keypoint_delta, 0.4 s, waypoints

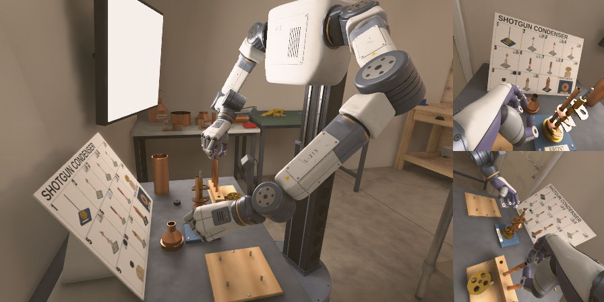R -27 298 817, -3 100 -5, -59 -6 -80, 10, tips 17 29 106, 18 65 108, 6 43 74, -10 41 66, -21 39 59. L -55 368 553, -30 64 70, 92 0 39, 11, tips 18 -28 107, 18 -66 108, 6 -43 74, -10 -40 66, -21 -39 59. Base. Camera 464, 1 31 95, 100 -3 0

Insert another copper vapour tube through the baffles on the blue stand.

R498520500497500496503500504t500500500i500500500m500500499r500500500l500500500 L500500500504501501496501498t500500500i500500500m500500500r500500500l500500499 B500500500
